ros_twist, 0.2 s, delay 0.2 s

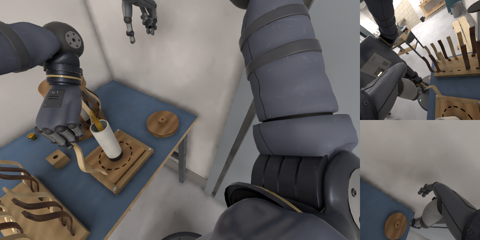R 625 -292 383, 0 0 -100, 34 -94 0, 72, tips 15 3 125, 24 90 126, 7 90 125, -10 40 66, -21 39 59. L 442 23 256, -7 6 -100, 77 -64 -9, 0, tips 16 -38 124, 19 -52 126, 6 -45 63, -10 -43 56, -22 -41 51. Base. Camera 112 -49 569, 53 -42 -73, -62 -79 0

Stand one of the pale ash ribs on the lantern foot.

right_twist: {linear: {x: 0.000, y: 0.000, z: 0.000}, angular: {x: 0.00, y: 0.00, z: 0.00}}
right_gripper: {position: 0.072}
right_thumb: {thumb_x: 0.000, thumb_y: 0.000, thumb_z: 0.000}
right_index: {index_x: 0.000, index_y: 0.000, index_z: 0.000}
right_middle: {middle_x: 0.000, middle_y: 0.000, middle_z: 0.000}
right_ring: {ring_x: 0.000, ring_y: 0.000, ring_z: 0.000}
right_little: {little_x: 0.000, little_y: 0.000, little_z: 0.000}
left_twist: {linear: {x: 0.029, y: -0.022, z: -0.009}, angular: {x: 0.00, y: 0.00, z: 0.00}}
left_gripper: {position: 0.000}
left_thumb: {thumb_x: 0.000, thumb_y: 0.000, thumb_z: 0.000}
left_index: {index_x: 0.000, index_y: 0.000, index_z: 0.000}
left_middle: {middle_x: 0.000, middle_y: 0.000, middle_z: 0.000}
left_ring: {ring_x: 0.000, ring_y: 0.000, ring_z: 0.000}
left_little: {little_x: 0.000, little_y: 0.000, little_z: 0.000}
cmd_vel: {linear: {x: 0.000, y: 0.000}, angular: {z: 0.00}}
